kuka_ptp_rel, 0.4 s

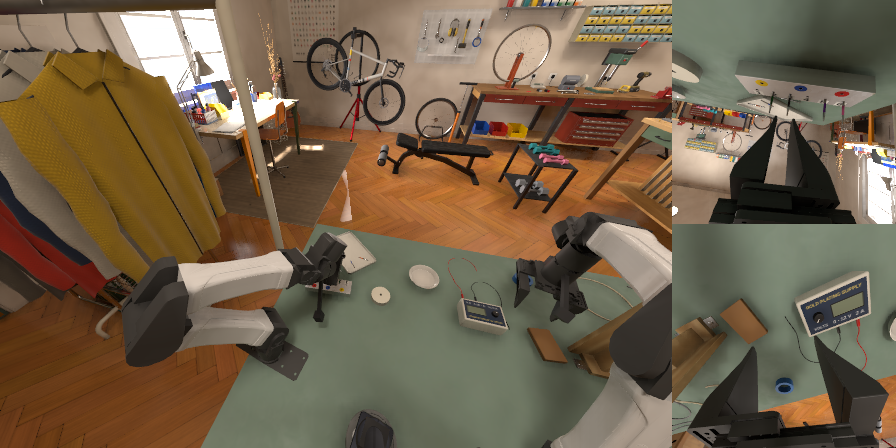R joints 1 24 76 79 89 3, 399 -292 118, 2 1 -100, 4 100 2, 75. L joints 25 -35 151 21 111 22, 304 236 65, 73 5 -68, -9 100 -2, 19. Camera -84 37 655, 69 33 -65, 43 -90 0

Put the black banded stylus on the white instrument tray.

L: PTP_REL {A1 -0.36, A2 2.45, A3 3.92, A4 -7.00, A5 -0.20, A6 -0.42}
